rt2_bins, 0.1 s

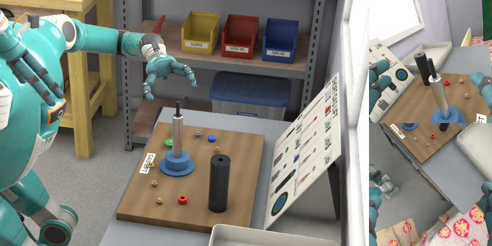R 271 -343 440, 37 24 -90, 75 -65 14, 126, tips 0 -75 146, 12 74 147, -12 74 147. L 470 70 243, 45 -89 -12, -87 -40 -30, 106, tips 0 62 146, 12 -61 147, -12 -61 147. Base. Camera 760 -1385 1040, -14 84 -52, 98 18 2

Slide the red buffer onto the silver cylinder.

0 128 128 128 128 128 128 0 128 128 128 128 128 128 128 128 128 134 114 129 135 134 139 72 128 128 128 128 130 128 128 130 128 128 128 128
